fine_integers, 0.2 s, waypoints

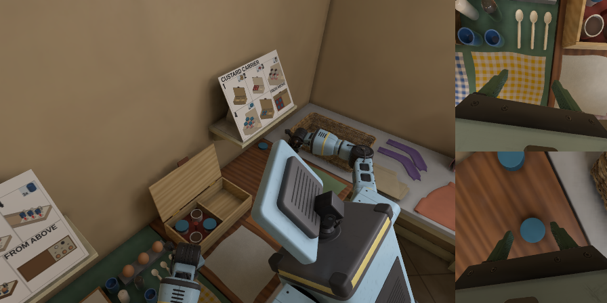R 594 -563 51, 36 -10 -93, -25 -97 1, 76. L 446 316 149, 21 -4 -98, -18 -98 0, 91. Base. Camera 15 581 1141, 51 -57 -65, -75 -67 0
59378,-56322,5085,30055,-3854,5800,7642,44561,31555,14916,30892,-2723,3408,9053,0,0,0

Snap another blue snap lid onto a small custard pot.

59632,-56506,3448,30024,-3950,5817,7642,44568,31556,14909,30892,-2723,3405,9053,16,-10,0
